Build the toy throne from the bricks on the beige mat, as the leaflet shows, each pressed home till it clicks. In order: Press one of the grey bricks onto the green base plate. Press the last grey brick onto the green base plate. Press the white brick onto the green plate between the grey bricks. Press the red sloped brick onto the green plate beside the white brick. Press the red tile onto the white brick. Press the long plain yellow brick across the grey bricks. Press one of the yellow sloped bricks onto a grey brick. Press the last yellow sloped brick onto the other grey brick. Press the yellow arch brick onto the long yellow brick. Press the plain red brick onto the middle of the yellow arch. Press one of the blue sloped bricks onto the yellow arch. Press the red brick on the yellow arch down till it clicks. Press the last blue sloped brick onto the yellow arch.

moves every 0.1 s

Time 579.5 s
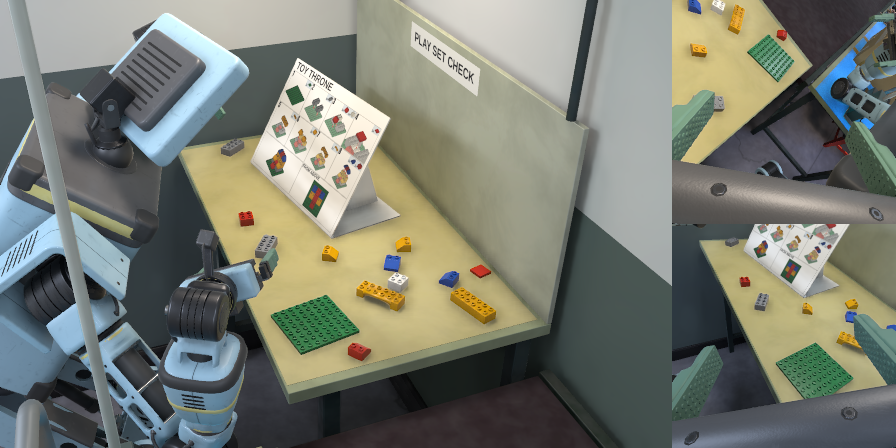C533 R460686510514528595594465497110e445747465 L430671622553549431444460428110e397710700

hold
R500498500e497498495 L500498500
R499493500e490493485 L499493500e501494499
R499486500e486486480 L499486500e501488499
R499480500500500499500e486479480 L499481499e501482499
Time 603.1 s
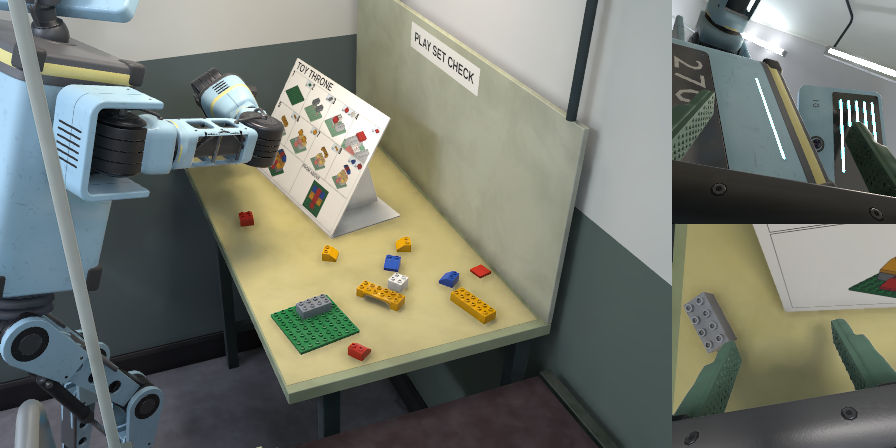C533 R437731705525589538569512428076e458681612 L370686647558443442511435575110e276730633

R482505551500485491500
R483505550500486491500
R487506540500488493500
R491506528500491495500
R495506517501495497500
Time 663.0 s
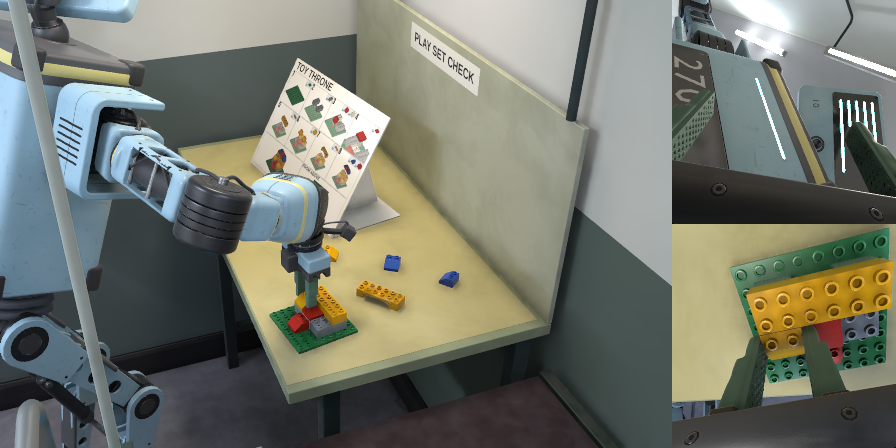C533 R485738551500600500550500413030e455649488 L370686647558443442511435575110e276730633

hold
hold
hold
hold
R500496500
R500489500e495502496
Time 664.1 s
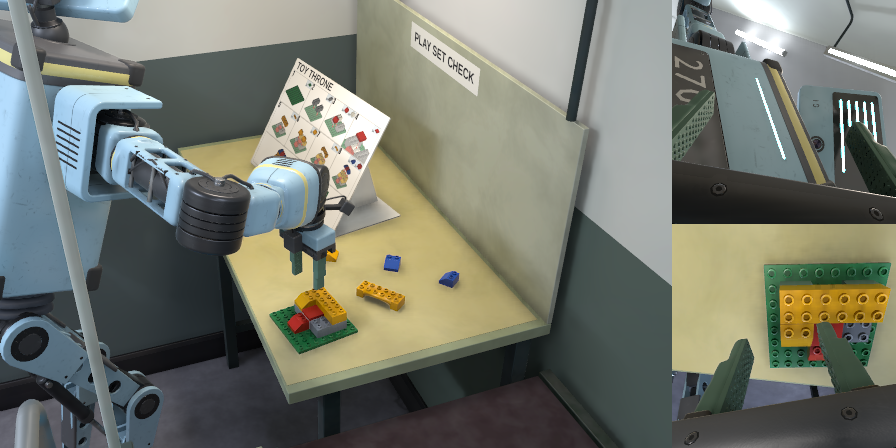C533 R486728556500600500572500430054e456650489 L370686646558443442511435575110e276730633

R505497524500466501500
R506498524500466501500
R506499524500466500500
R505500524501466500500
R505501525500465500500
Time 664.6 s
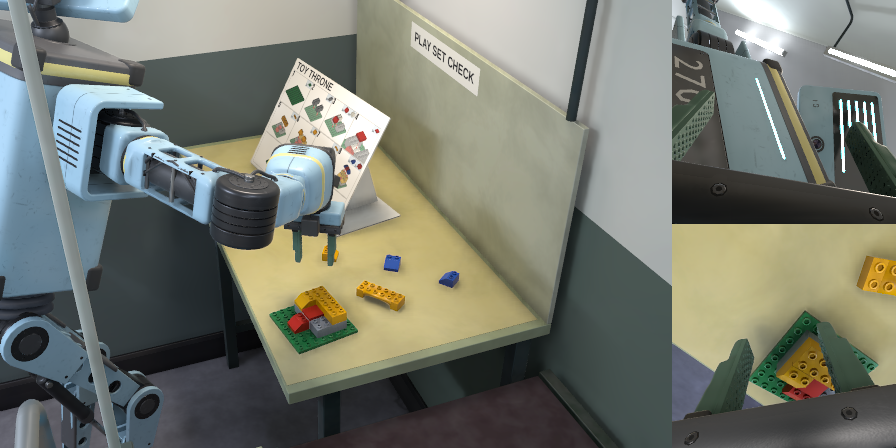C533 R489727570500600500599500488054e466654498 L370686647558443442511435575110e276730633

R505501524500466500500
R506502524500466500500
R505502524500466500500
R505503524501466500500
R505504525501466500500
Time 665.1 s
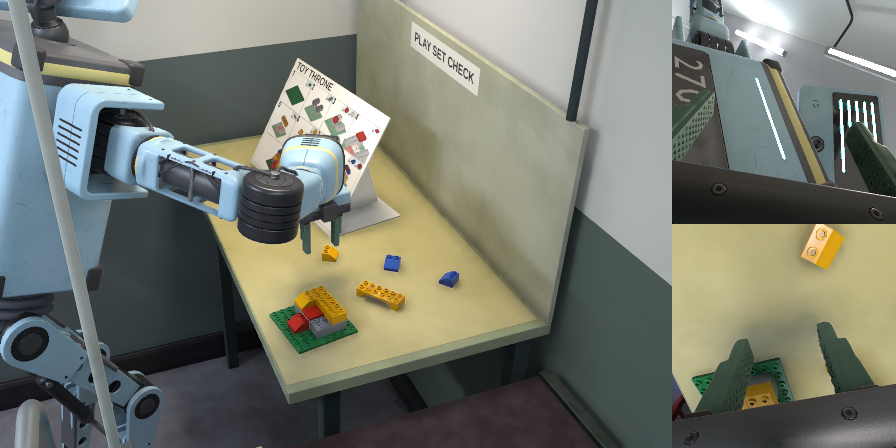C533 R492728582500600500589500546054e474659510 L370686647558443442511435575110e276730633

R505505524500466500500e513504523
R505506524500466500500
R506507525500466500500
R504509521500469501500
R504509517501475500500
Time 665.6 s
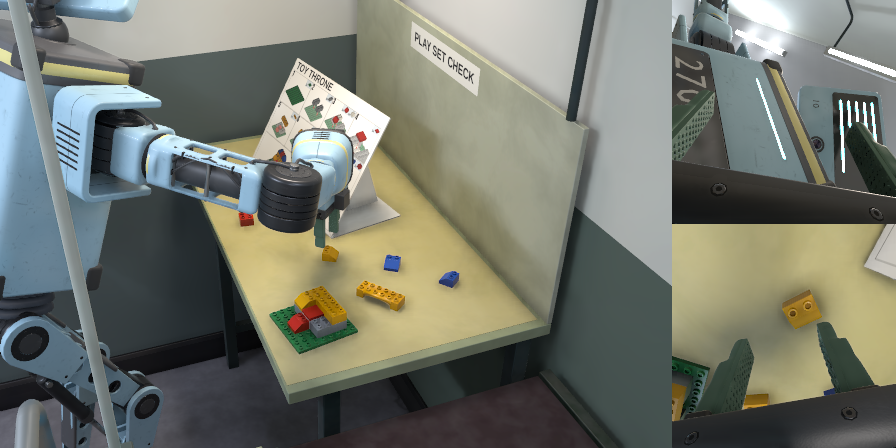C533 R495732595500600500542500591054e481662522 L370686647558443442511435575110e276730633

R503509512501483500500
R501509507500490500500
R500507503500495500500
hold
R500501500
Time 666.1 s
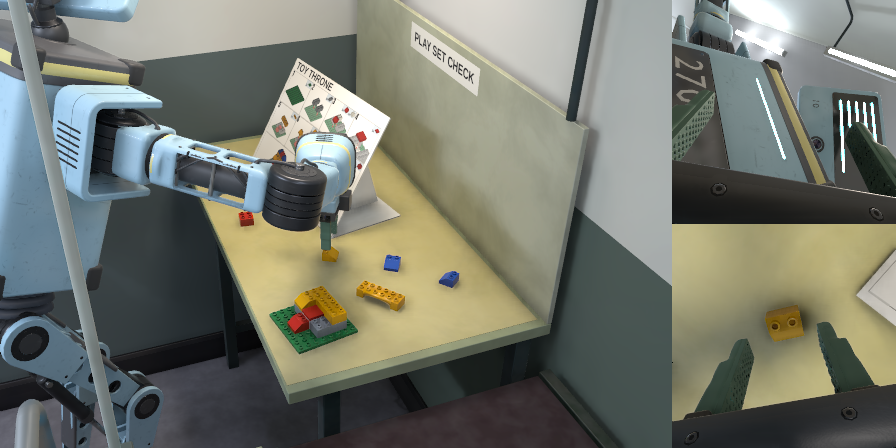C533 R496736600500600500520500598054e482664526 L370686647558443442511435575110e276730633

hold
hold
R500505500500499500500
R500511500
R501515500
R501515501
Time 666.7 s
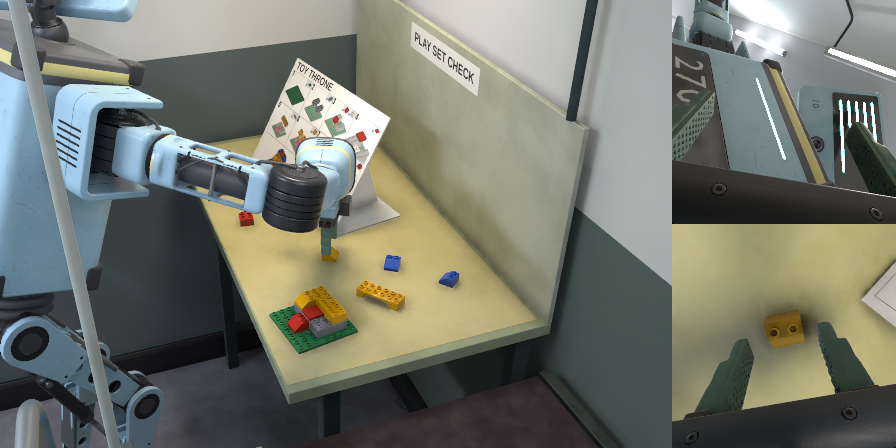C533 R496739600500600500519500598054e482665527 L370686647558443442511435575110e276730633

R500512500
R500508500
R500504500
hold
hold
R500500500500500500460
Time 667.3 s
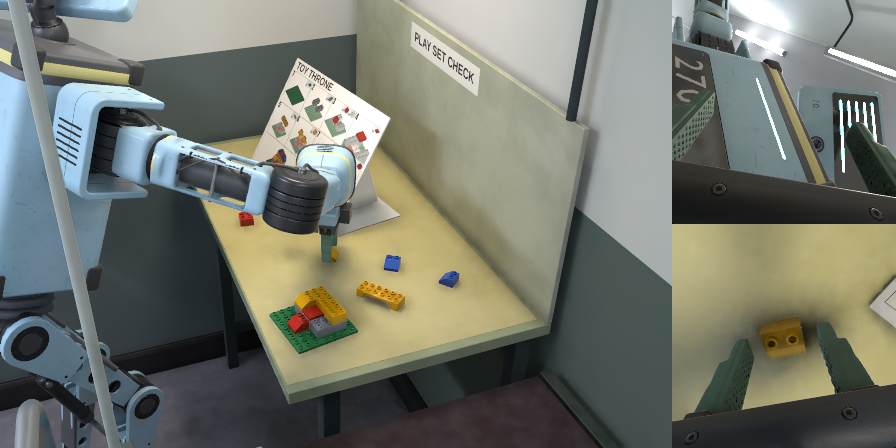C533 R496744600500600500519500598054e482667527 L370686647558443442511435575110e276730633

R500500500500500500460
R500500500500500500460
R500500500500500500461
hold
hold
R500499500
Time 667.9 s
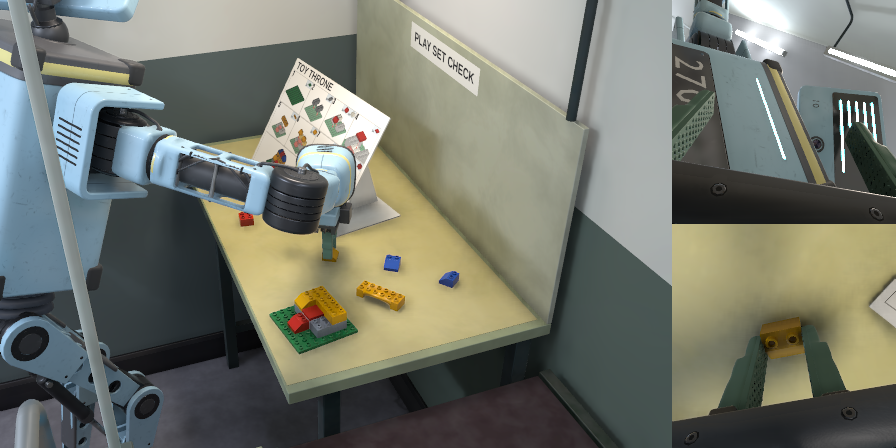C533 R496744600500600500519500598030e482667527 L370686647558443442511435575110e276730633

R500494500
R500486499
R500478497500503500500
R500473493500508500500
R499475484499518500500
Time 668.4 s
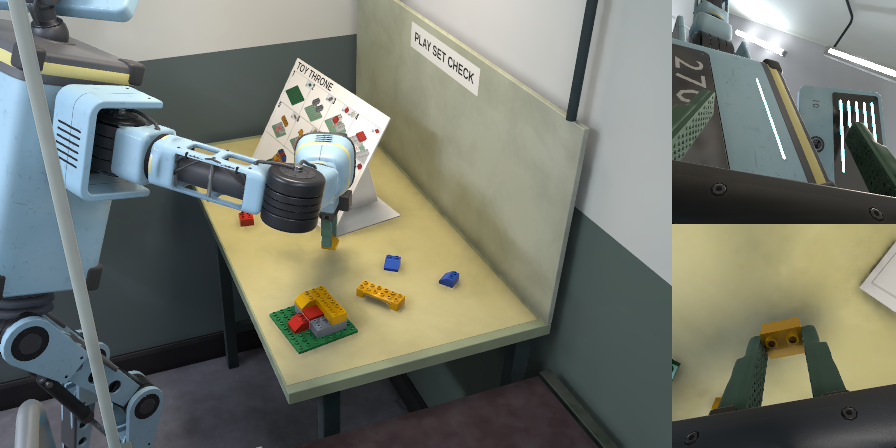C533 R496734598500600500528500596030e482664524 L370686647558443442511435575110e276730633

R499482475499527500500
R499487472500531500500
R498491471500531500500
R498493471500531500500
R499494471500532500500
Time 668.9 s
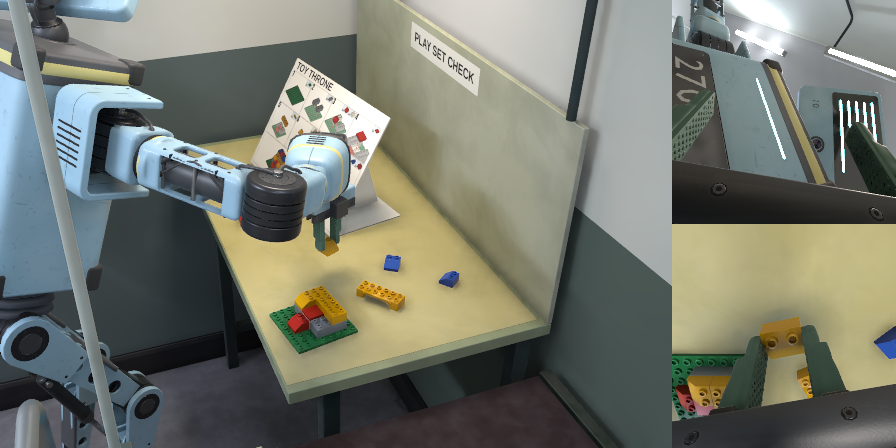C533 R495727582500600500577500564030e475658510 L370686647558443442511435575110e276730633

R499495472499531500500
R499496472499531500500
R499497472500532500500
R498498472500532500500e482493478
R498498471499532500500e482495478
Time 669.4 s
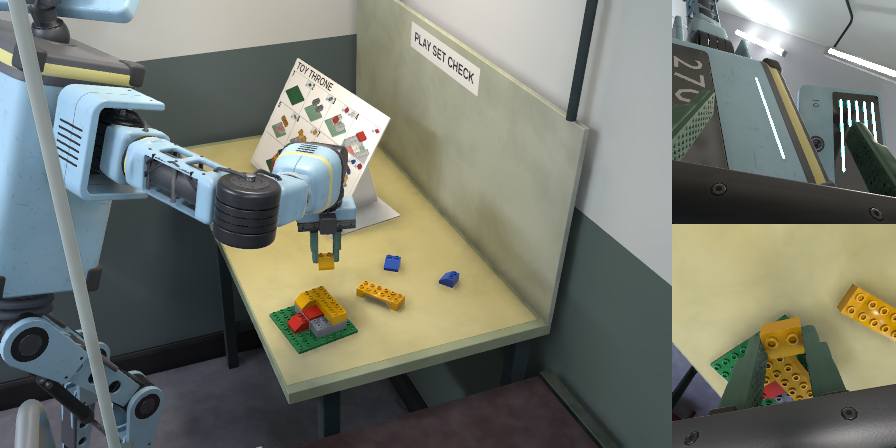C533 R494726566500600500600500508030e466654498 L370686647558443442511435575110e276731633

R499498472499531500500
R499499472500531499500
R498502471500531500500
R499500471500532500500
R499501472499532500500e480495484
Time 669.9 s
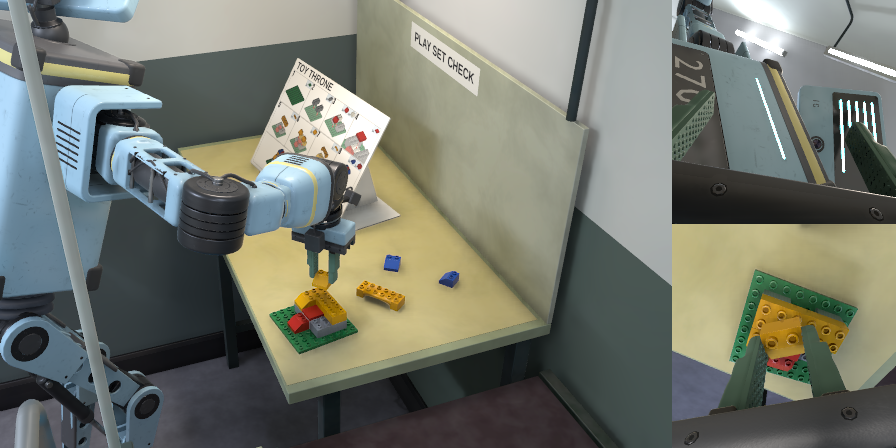C533 R494726552500600500589500455030e455650488 L370686646558443442511435575110e276730633

R498503471499532500500e481496487
R499504472500530499500e480495487
R499505477500525500500
R499505483500520500500
R499507489499513500500
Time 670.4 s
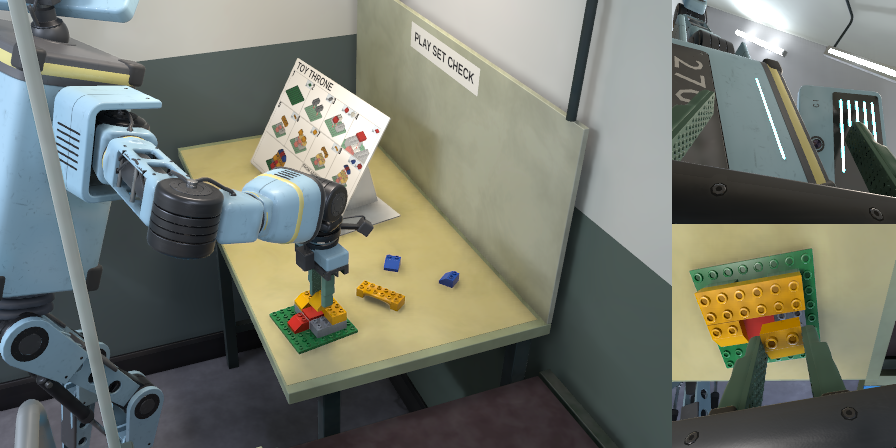C533 R493728539500600500555500417030e446647483 L370686646558443442511435575110e276730633

R500506493499507500500
hold
R500501499
hold
hold
R500502500501500499500
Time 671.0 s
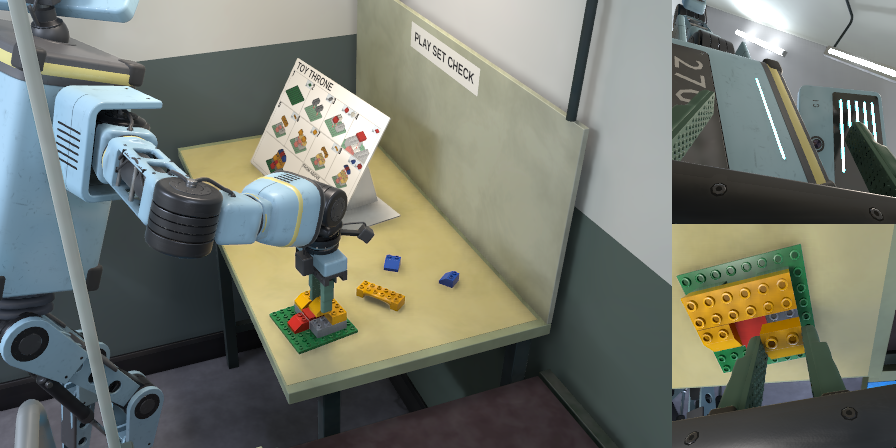C533 R493730537500600500550500413030e446647482 L370686647558443442511435575110e276730633

R500504499502500499500
R500509499
R500512499501500500500
R500512500
R500509500
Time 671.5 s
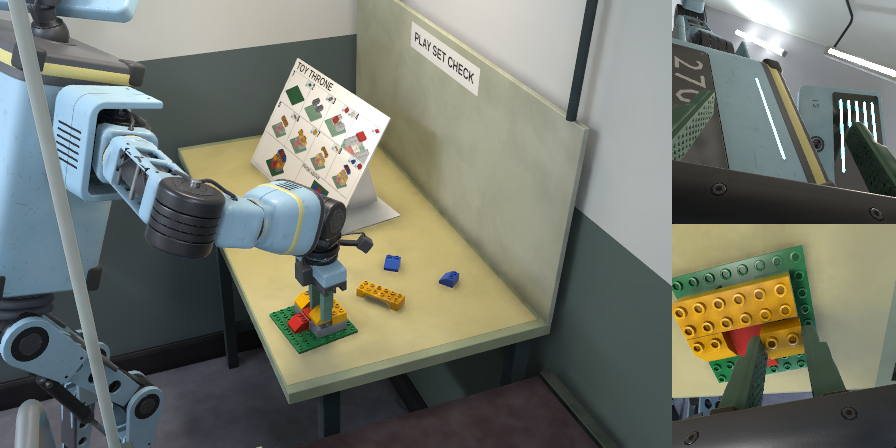C533 R493735536501600502550501413030e446647483 L370686647558443442511435575110e276730633

R501506501
R501504502
R500504502
R500504501
hold
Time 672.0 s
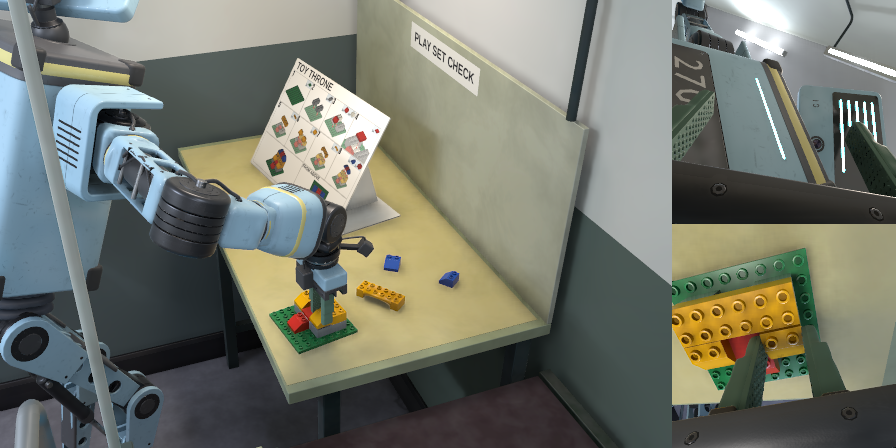C533 R493737537501600502550501413030e448647484 L370686647558443442511435575110e276730633

hold
R500505500
R500508500
R500510500
R500510500e502506501
Re501506500
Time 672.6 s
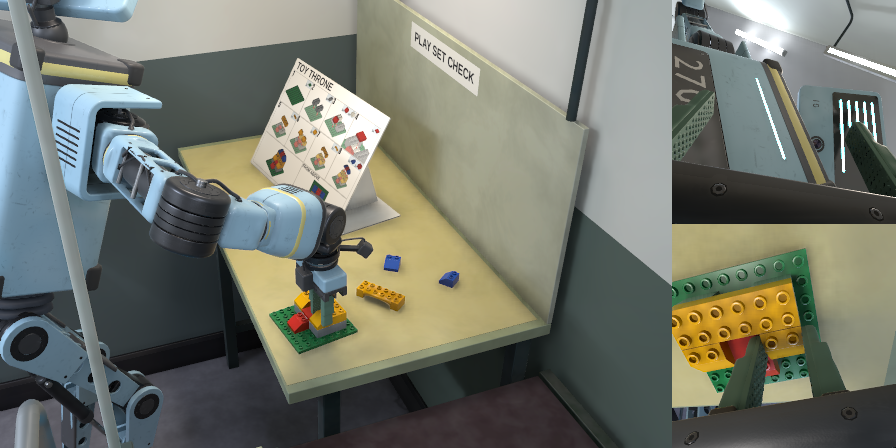C533 R493738537501600502550501413030e448648484 L369686647558443442511435575110e276730633

hold
hold
hold
R500505500
R500501500
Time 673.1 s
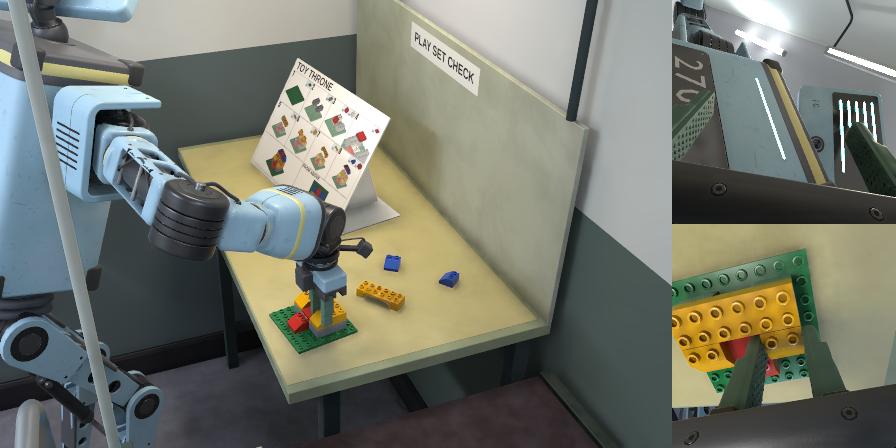C533 R493738537501600502550501413030e448649483 L370686647558443442511435575110e276730633

hold
R500500500
hold
hold
R500500500500500500524
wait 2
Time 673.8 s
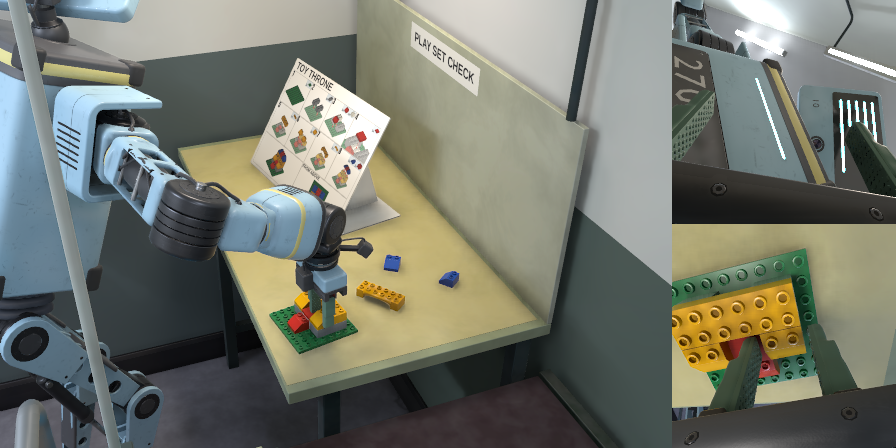C533 R493738537501600502550501413047e447649483 L370686647558443442511435575110e276730633

hold
hold
hold
R500497500
R500491500
R501484501499502499500
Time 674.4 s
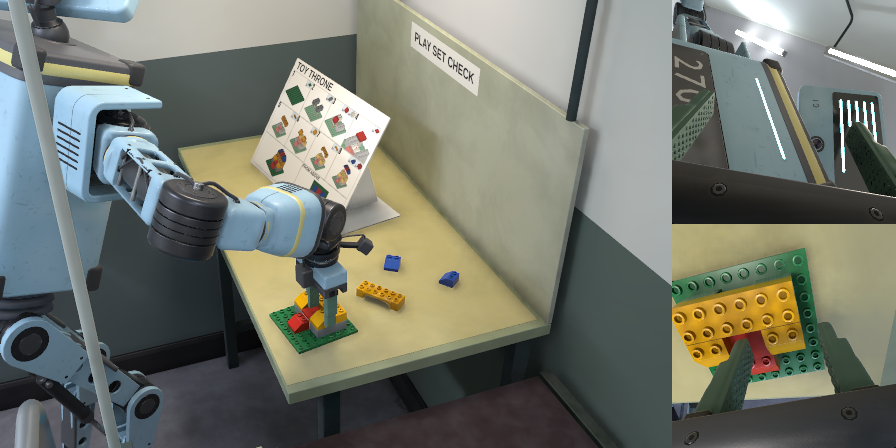C533 R493735537501600501550501413054e447648483 L370686647558443442511435575110e276730633

R504478504499505498500
R510480508498510496500
R516487514496517493500
R520493518495521491500
R521497518496522489500
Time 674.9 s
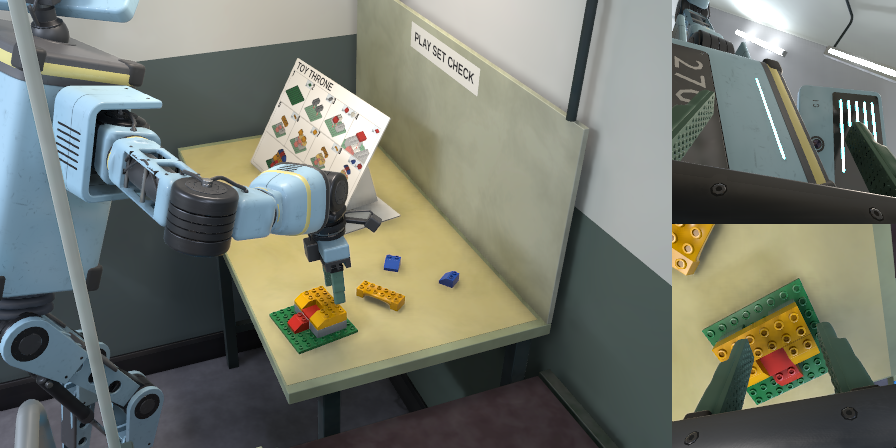C533 R501727544512599494523491403054e451649486 L370686647558443442511435575110e276730633

R522499518497523488500
R521500519497524488500
R522501519498524487500
R523503520499524486500
R523505520500523485500
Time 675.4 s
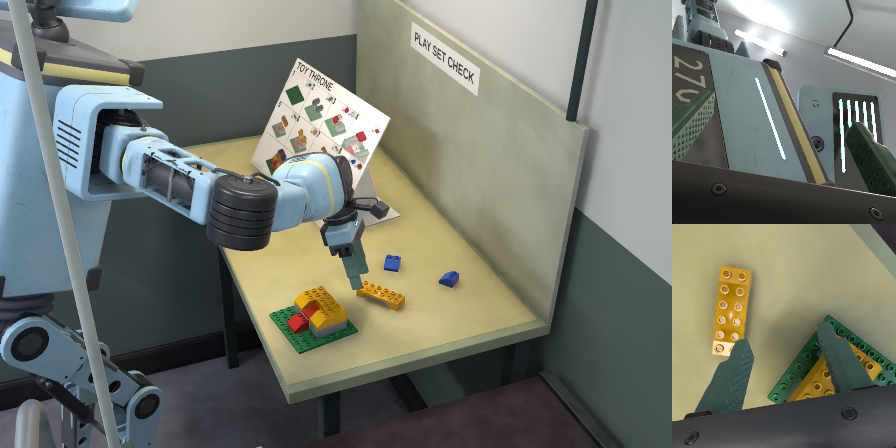C533 R513728554530593480476487404054e464653497 L370686647558443442511435575110e276730633

R523508520501523484500
R521510518502521485500
R516512515502517487500
R511511510502511491500
R506510505501505495500
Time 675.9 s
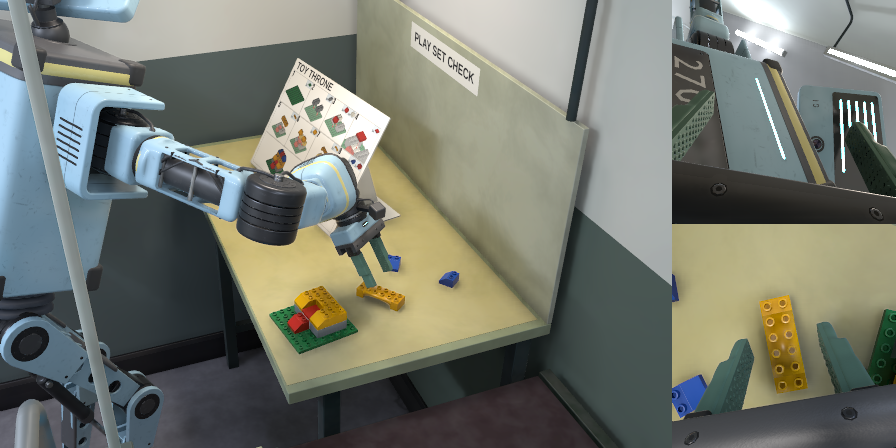C533 R522733562543586472446499416054e474660509 L370686647558443442511435575110e276730633

R502507501500502498500
R500503501
hold
R500500500
hold
R500504500
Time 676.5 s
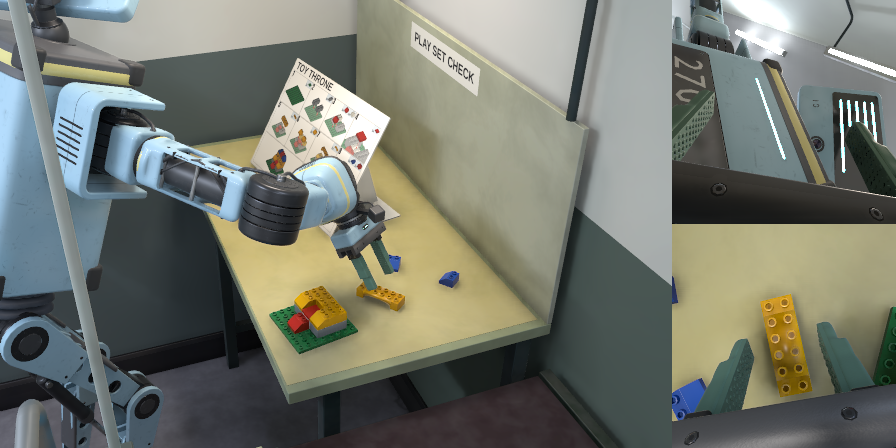C533 R522735562544585471445500416054e475660510 L370686647558443442511435575110e276730633

R501510500500499500500
R502514500500498500500
R501515500
R500514500
R500511500
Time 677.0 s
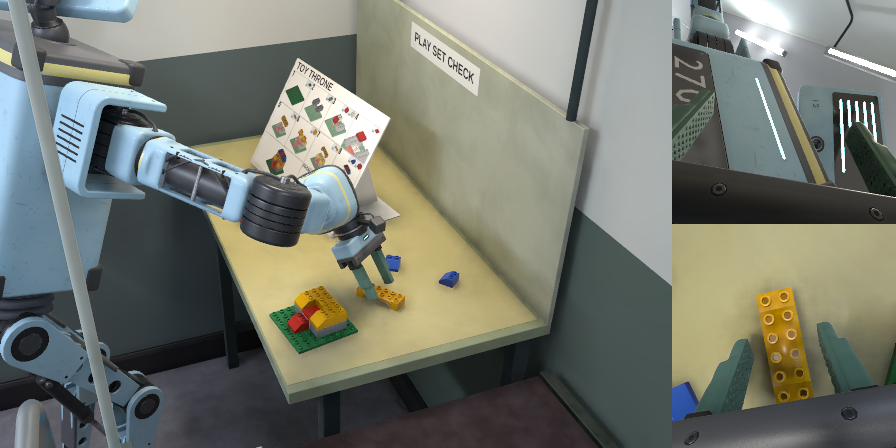C533 R523742562544585472447499415054e476662512 L370686647558443442511435575110e276730633

R500507500
hold
hold
hold
R500499500500500500460
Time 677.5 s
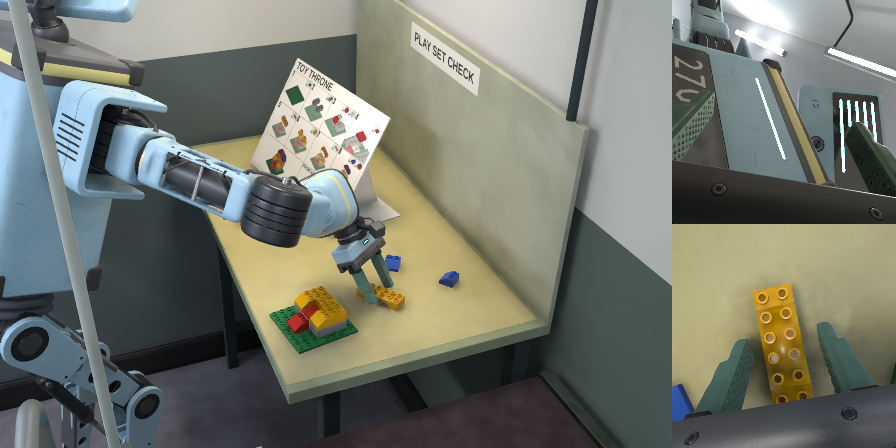C533 R523743562544585472447500415052e476663512 L370686647558443442511435575110e276730633

R500500500500500500460
R500500500500500500460
R500500500500500500469
hold
hold
R500496500
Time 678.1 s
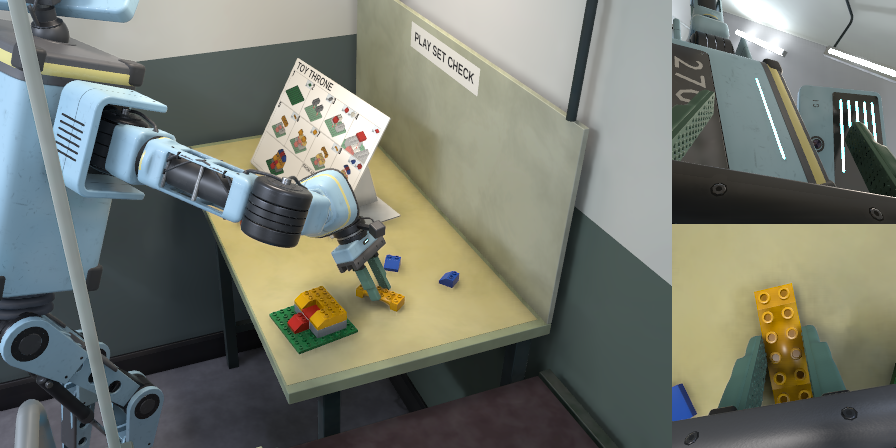C533 R523743562544585472447499415030e476663512 L370686647558443442511435575110e276730633

R500490500
R499481500
R497472499500502500500
R488469492500507500500
R473470484500514500500
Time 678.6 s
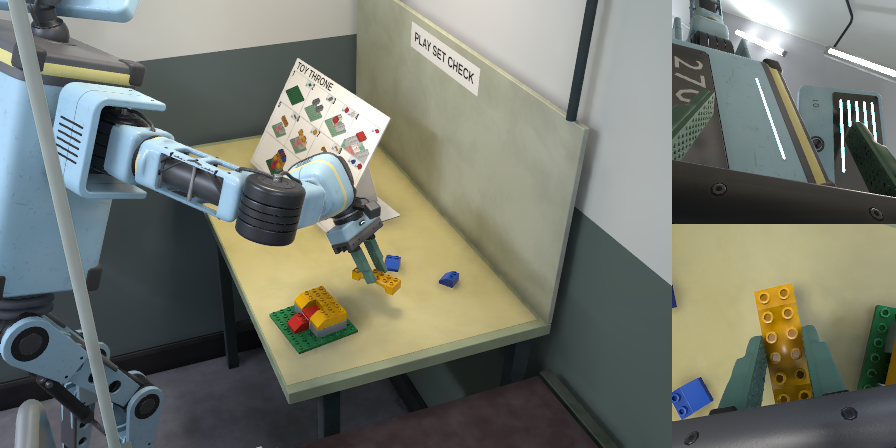C533 R520732561543585470443500418030e474659508 L370686647558443442511435575110e276730633

R461476477500520500500
R455485473499523500500
R458495474499522500500
R466503479499518501500
R477508487500512501500
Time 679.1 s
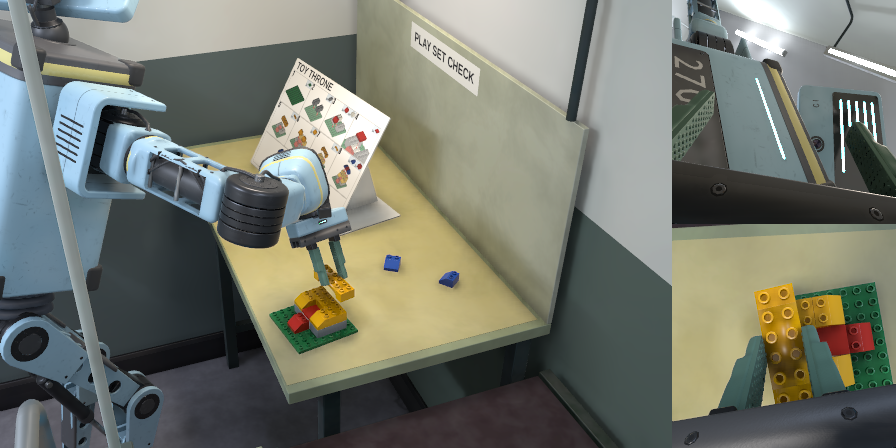C533 R498725548528585456415500447030e468655501 L370686647558443442511435575110e276730633

R488510493500507500500
R495508497
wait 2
R500500500
hold
R500502500
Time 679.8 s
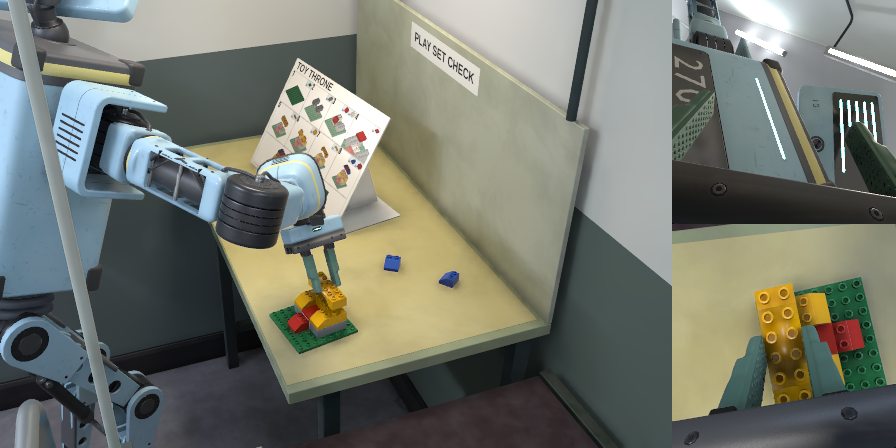C533 R496728547526585455413500450030e468655500 L370686647558443442511435575110e276730633

R500506501
R500507501
R500506501
R500505500
R500504500
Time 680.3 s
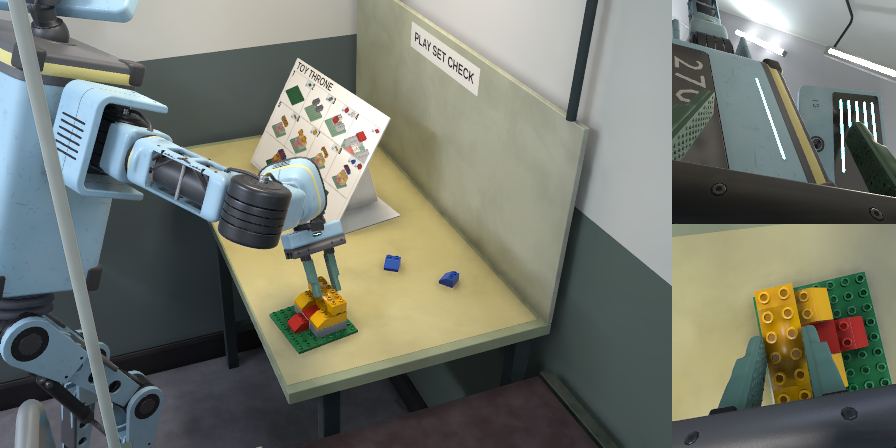C533 R496731547526585455413500450030e468656501 L370686647558443442511435575110e276730633

R500503500
hold
hold
R500505500
R500509500501500501500
R500510500
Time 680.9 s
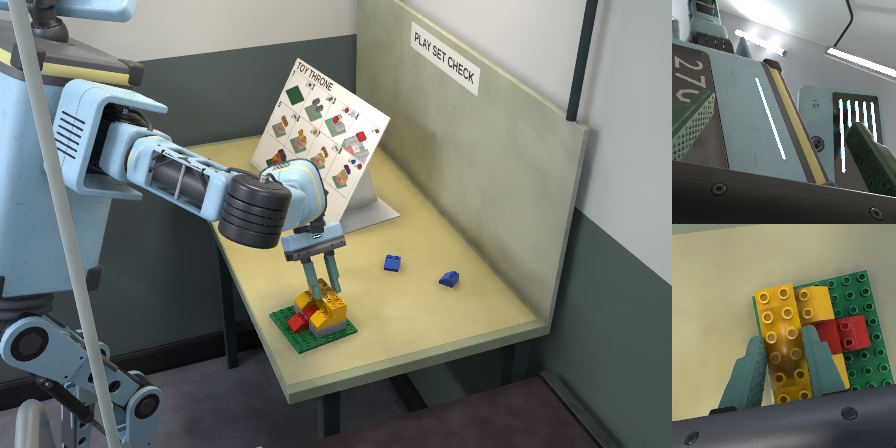C533 R496732547526585455413500450030e469656502 L370686647558443442511435575110e276730633

R500510500
R500511500
hold
hold
R500506500
R500502500501500501500
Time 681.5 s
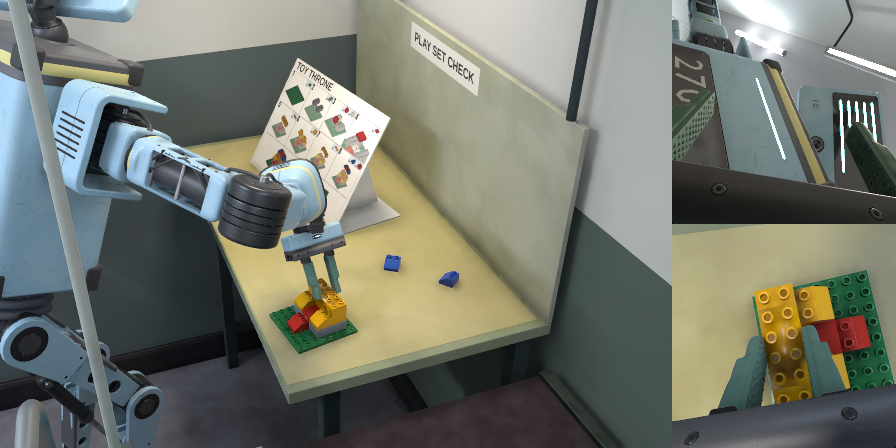C533 R496732547526585455413500450030e469656502 L370686647558443442511435575110e276730633

R500501500
hold
hold
R499501500500500501524
hold
hold
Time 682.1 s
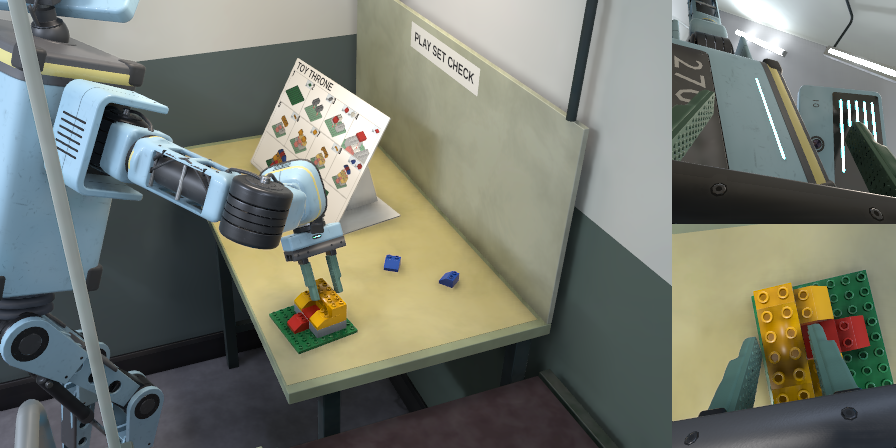C533 R496733547526585454413500450047e469656502 L370686647558443442511435575110e276730633

R500500500501500500500
hold
hold
R500496500
R500490500
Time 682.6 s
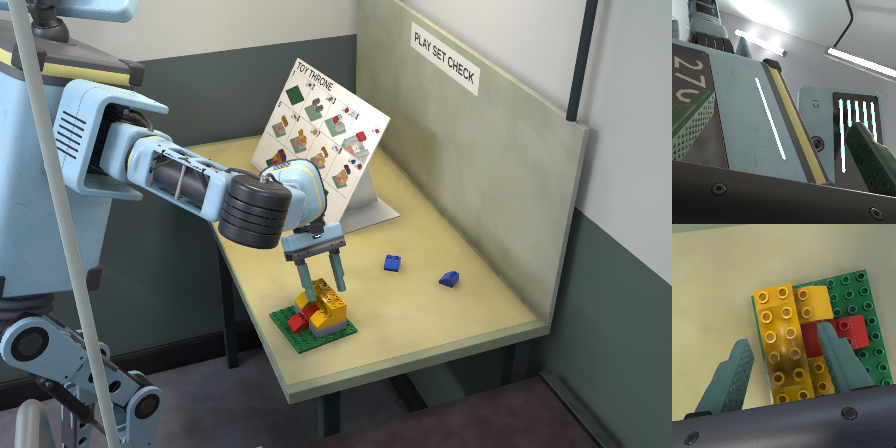C533 R496732547526586455413500450054e468656501 L370686647558443442511435575110e276730633

R499484503500498500500
R495480509501496500500
R489482521502492501500
R482488534502486501500
R477494543502482501500
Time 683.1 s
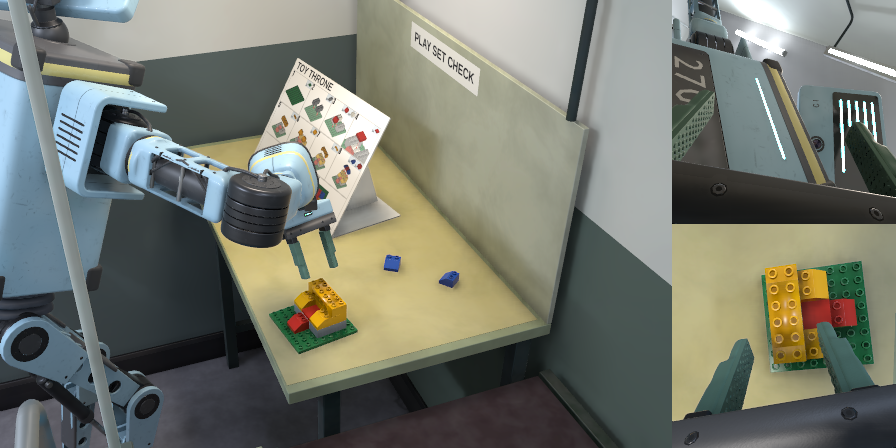C533 R491723556531587461421501439054e470656503 L370686646558443442511435575110e276730633

R476498545502481501500
R476500546502481500500
R476500546502481500500e519517538
R476501545502481499500e518516541
R475502545501481498500e517517545
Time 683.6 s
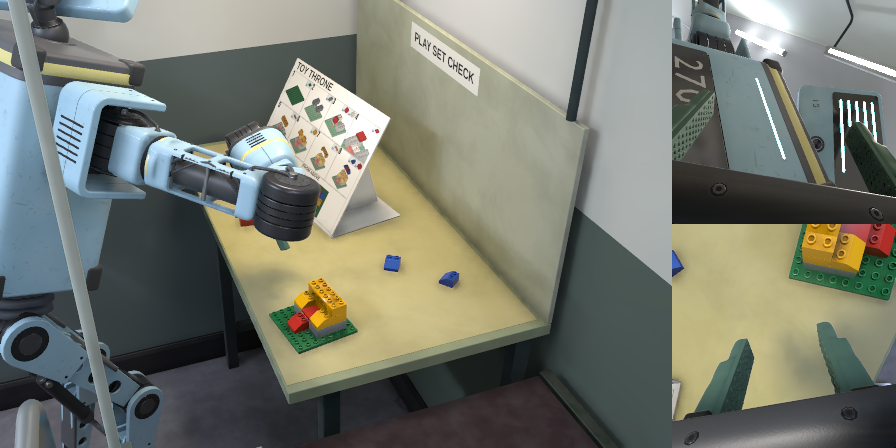C533 R477722581542588478448503415054e480665522 L370686647558443442511435575110e276730633

R475503545501482498500
R476503546500482497500
R476505545499482496500e508515556
R475506546500481496500e505501561
R475506546500481495500e503490564
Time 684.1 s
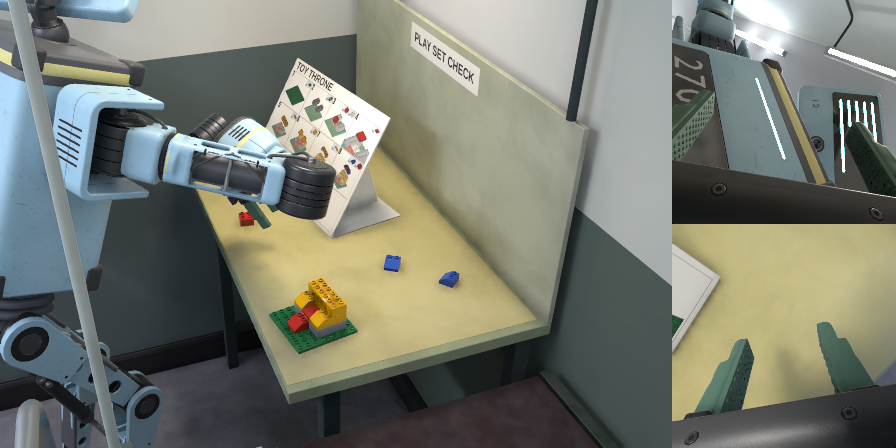C533 R465724604552585492478505403054e486673553 L370686646558443442511435575110e276730633

R476507545499482494500e498484566
R476509544498483494500e491481567
R475510544498483494500e485479567
R478512538498485494500e482485557
R484513529498489495500e483496541
